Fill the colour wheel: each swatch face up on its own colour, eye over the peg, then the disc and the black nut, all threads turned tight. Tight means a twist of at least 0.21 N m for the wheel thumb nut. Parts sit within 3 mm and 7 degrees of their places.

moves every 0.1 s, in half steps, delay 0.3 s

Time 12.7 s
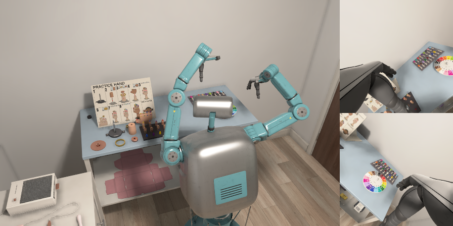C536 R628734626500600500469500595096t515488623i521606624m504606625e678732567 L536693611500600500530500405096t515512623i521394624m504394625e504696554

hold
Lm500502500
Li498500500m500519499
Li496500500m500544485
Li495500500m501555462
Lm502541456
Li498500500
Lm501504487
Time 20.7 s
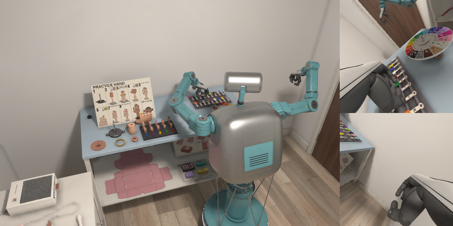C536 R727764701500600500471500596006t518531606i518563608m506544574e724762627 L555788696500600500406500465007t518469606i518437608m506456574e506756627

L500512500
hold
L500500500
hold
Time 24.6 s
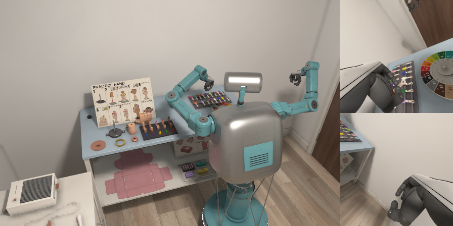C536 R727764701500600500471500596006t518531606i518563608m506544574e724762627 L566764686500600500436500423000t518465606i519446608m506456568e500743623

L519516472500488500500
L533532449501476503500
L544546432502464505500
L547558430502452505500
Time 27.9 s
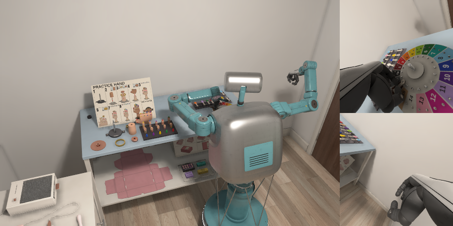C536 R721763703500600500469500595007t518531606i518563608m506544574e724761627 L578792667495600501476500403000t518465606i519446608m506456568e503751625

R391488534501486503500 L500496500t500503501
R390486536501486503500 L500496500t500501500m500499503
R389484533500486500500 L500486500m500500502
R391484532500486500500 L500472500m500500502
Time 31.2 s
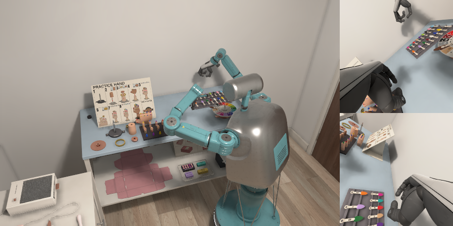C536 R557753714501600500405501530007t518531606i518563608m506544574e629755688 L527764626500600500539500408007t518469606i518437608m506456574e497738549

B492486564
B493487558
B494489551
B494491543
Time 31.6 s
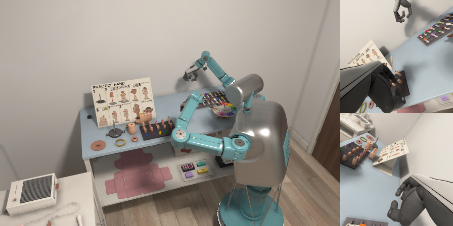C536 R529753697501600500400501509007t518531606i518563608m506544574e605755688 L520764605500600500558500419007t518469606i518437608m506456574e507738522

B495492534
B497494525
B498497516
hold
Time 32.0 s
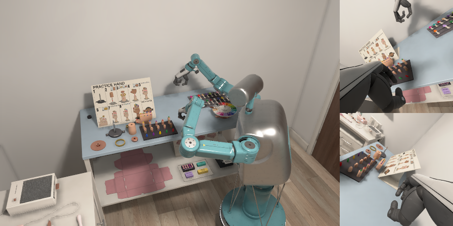C536 R513753683501600500400501494007t518531606i518563608m506544574e588755684 L517764590500600500569500428007t518469606i518437608m506456574e518738505

hold
hold
hold
hold
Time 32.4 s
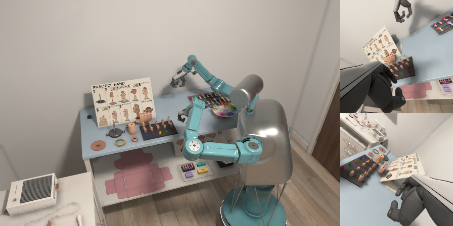C536 R509753678500600500401501490007t518531606i518563608m506544574e583755682 L517764586500600500572500431007t518469606i518437608m506456574e523738500

R516508513
R536516530
R563528552500498500500
R580538568500496500500
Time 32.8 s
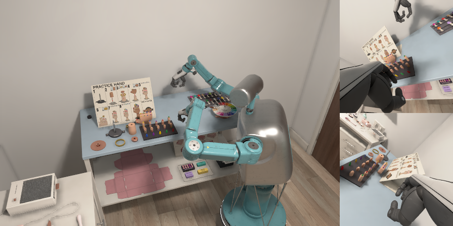C536 R509753679500600500401500490007t518531606i518563608m506544574e583755682 L517764586500600500572500431007t518469606i518437608m506456574e522738500

R590544575
R591546576498496499500
R591550573
R589552572500496500500
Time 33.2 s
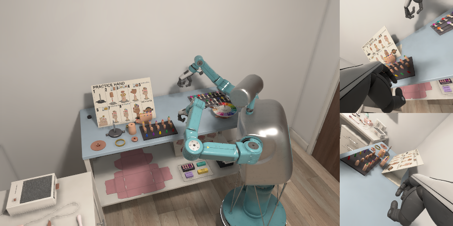C536 R523760691500600500401500489007t518531606i518563608m506544574e595760689 L517764586500600500572500431007t518469606i518437608m506456574e522738500

R585554571501496498500
R578554567501496498500e580508503
R575562563500494500500e554536492
R575576561498494499500e545548487
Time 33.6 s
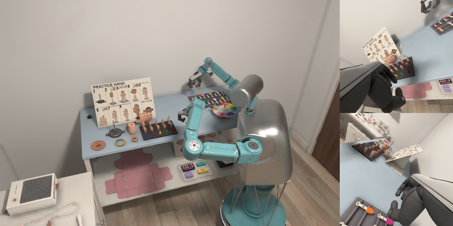C536 R542771706499600500401499486007t518531606i518563608m506544574e619764695 L517764586500600500572500431007t518469606i518437608m506456574e522738500

R562586550499496497500e533550483
R540588532501496498500
R520572514
R506548505
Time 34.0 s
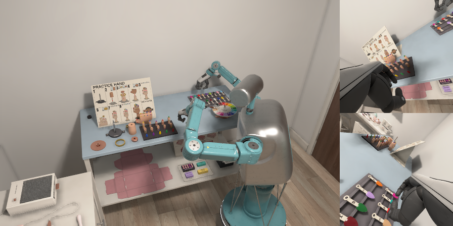C536 R558784720499600500402499482007t518531606i518563608m506544574e633769694 L517764586500600500572500431007t518469606i518437608m506456574e522738500

R502522501499500497500
hold
R500502500
hold
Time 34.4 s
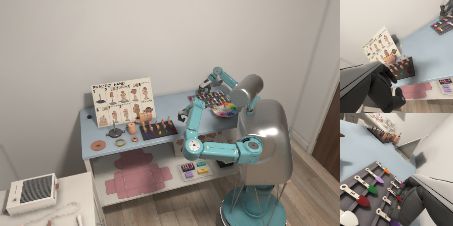C536 R562797723499600500402499481007t518531606i518563608m506544574e636778690 L517764586500600500572500431007t518469606i518437608m506456574e522738500

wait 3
R497512501
R495522502503498499500
R496524503
R499518502500500500500
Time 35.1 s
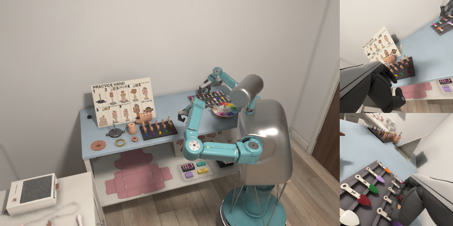C536 R562798723500600500402500481007t518531606i518563608m506544574e636778690 L517764586500600500572500431007t518469606i518437608m506456574e522738500

R500512500
hold
hold
hold
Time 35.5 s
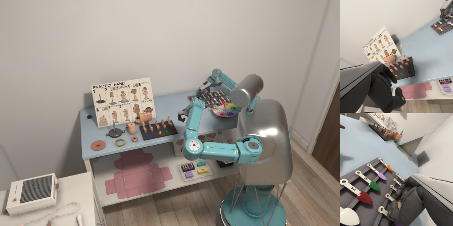C536 R562802723500600501402500480007t518531606i518563608m506544574e635779690 L517764586500600500572500431007t518469606i518437608m506456574e522738500

Rt500505500i500495500
hold
Ri500495500
Ri501495500
Rt500501500i501495500
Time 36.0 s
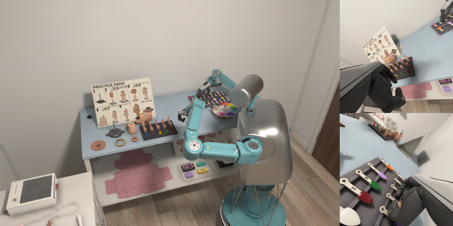C536 R562803723500600500402500480003t518533606i518561608m506544574e635780689 L517764586500600500572500431007t518469606i518437608m506456574e522738500

Rt500501500i501495500
Rt500498500i500499500
R500500500t500500499i500498499m500500499
R500492500i500499498m500500497
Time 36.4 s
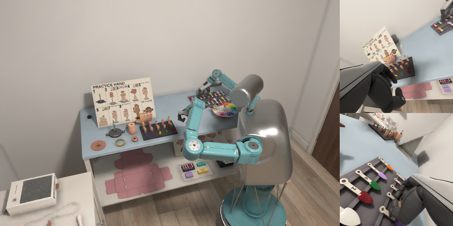C536 R562803723500600500402500480000t518536606i519555608m506543574e635780689 L517764586500600500572500431007t518469606i518437608m506456574e522738500

R500478500t500502499i500497499
R498454490500494500500m500500497
R496428473500486500500i500498499m500500497
R492414449500480500500
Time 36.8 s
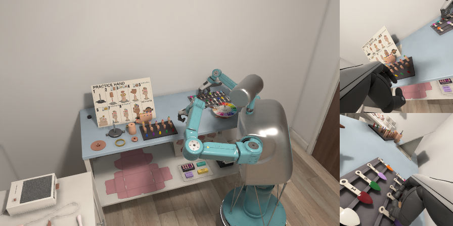C536 R562801723500600500402500480000t517535606i519554608m506544572e635780690 L517764586500600500572500431007t518469606i518437608m506456574e522738500

R488420422500478500500m500500498
R485432402500478500500
R483442393498480499500
R484448391498482499500
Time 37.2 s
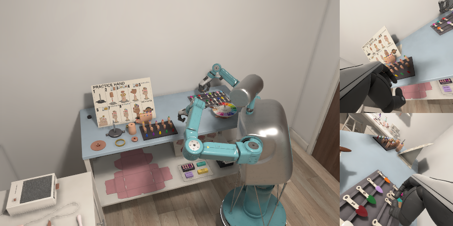C536 R560786715500600501405500470000t517535606i519554608m506544569e634773692 L517764586500600500572500431007t518469606i518437608m506456574e522738500

R483452388497482501500
R482454385497484501500
R482456385497486501500
R486464401497488501500
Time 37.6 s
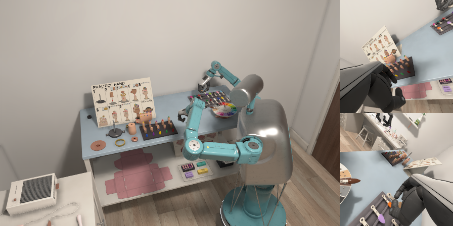C536 R557774693501600502410501456000t517535606i519554608m506544568e633768694 L517764586500600500572500431007t518469606i518437608m506456574e522738500

R488474427497492501500
R491486455497496501500
R494494481
hold
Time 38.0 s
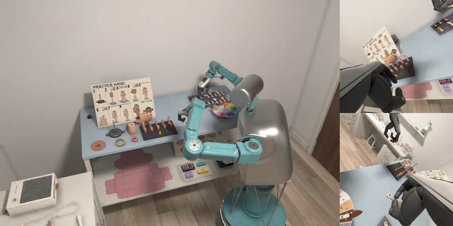C536 R554766671501600502415501448000t517535606i519554608m506544568e629760696 L517764586500600500572500431007t518469606i518437608m506456574e522738500

hold
R500500500
R511504497499492502500
R527512491499480502500
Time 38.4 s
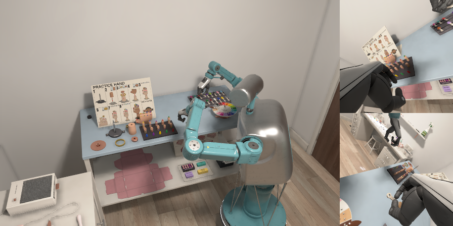C536 R553764667500600501415501447000t517535606i519554608m506544568e625760696 L517764586500600500572500431007t518469606i518437608m506456574e522738500

R548522486502462501500e529518497
R566532480502442501500e516550490
R574540477502428501500e517554489
R571540480501422503500e530520493
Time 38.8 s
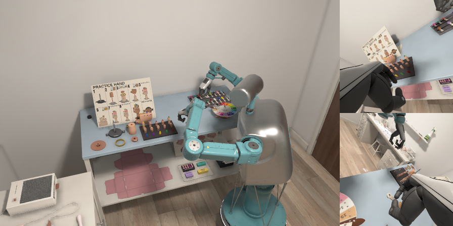C536 R557766666499600501421500439000t517535606i519554608m506544568e628760696 L517764586500600500572500431007t518469606i518437608m506456574e522738500

R559538485501422503500e534490499
R547538488501422503500e523474503
R530546490501434503500e514480503
R516558495499452502500e511492501
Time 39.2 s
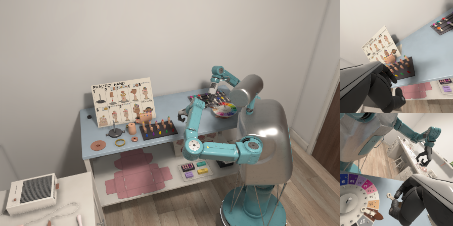C536 R571774661496600501462499408000t517535606i519554608m506544568e633769694 L517764586500600500572500431007t518469606i518437608m506456574e522738500

R507556499500472500500e508508497
R502542501e505516496
R500524500
R501510498500500500500
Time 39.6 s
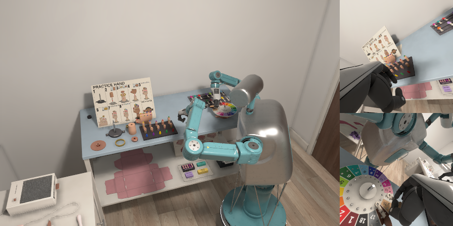C536 R577785660494600499504499400000t517535606i519554608m506544568e637766694 L517764586500600500572500431007t518469606i518437608m506456574e522738500

hold
hold
hold
hold
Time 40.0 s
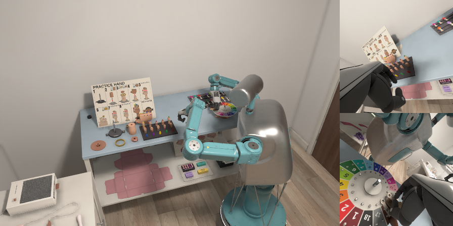C536 R577789660494600499506499400000t517535606i519554608m506544568e638768693 L517764586500600500572500431007t518469606i518437608m506456574e522738500

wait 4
R502502505
R503506511503502499500
R503506508
R501504503e506492501
R498506499e510488503
R499508497e510486503
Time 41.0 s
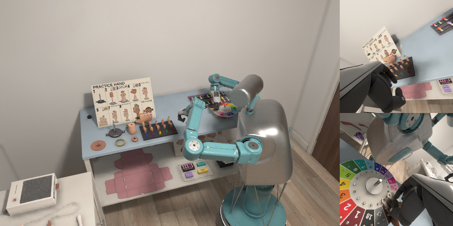C536 R577790661494600500506500400000t517535606i519554608m506544568e638769693 L517764586500600500572500431007t518469606i518437608m506456574e522738500

R499510497
R500508500
R500506500
hold
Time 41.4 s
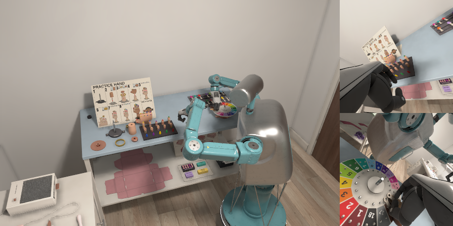C536 R577791661494600500505500400000t517535606i519554608m506544568e639767693 L517764586500600500572500431007t518469606i518437608m506456574e522738500

hold
Ri500499500 L490500502500510500500
R500502500t500501500 L478500504500524500500
R500500500t500499500i500501500 L462500508500544500500
